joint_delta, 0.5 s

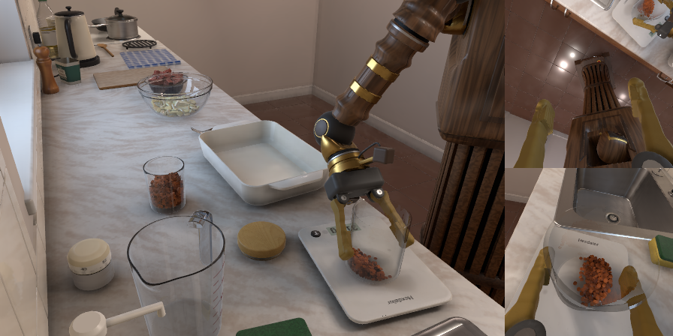R joints 111 -6 -29 107 -52 72 -154, 538 -266 63, 66 48 -57, 59 -81 0, 88. L joints 156 -9 38 71 -9 -84 39, 430 -16 420, 0 1 -100, 0 -100 -1, 100. Torso joints 497. Camera 1068 -279 469, -82 -30 -48, -34 94 0

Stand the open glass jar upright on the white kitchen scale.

R500499500498499498503511 L500499500499500499500500
